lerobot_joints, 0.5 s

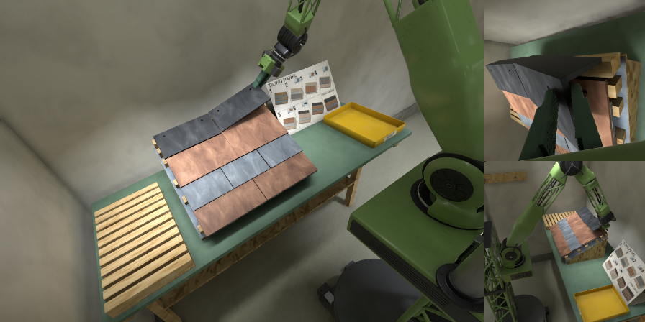R joints 4 32 117 77 41 -78, 809 96 279, 30 61 -73, 23 -79 -57, 18. Torso joints 721. Camera -25 594 712, 69 -30 -65, -51 -85 -15
{"j1.pos": 4.4, "j2.pos": 32.1, "j3.pos": 117.5, "j4.pos": 76.6, "j5.pos": 40.7, "j6.pos": -77.8, "grip.pos": 17, "t1.pos": 720.8}

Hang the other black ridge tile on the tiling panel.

{"j1.pos": 5.2, "j2.pos": 35.7, "j3.pos": 116.7, "j4.pos": 79.0, "j5.pos": 41.7, "j6.pos": -81.8, "grip.pos": 8, "t1.pos": 720.8}
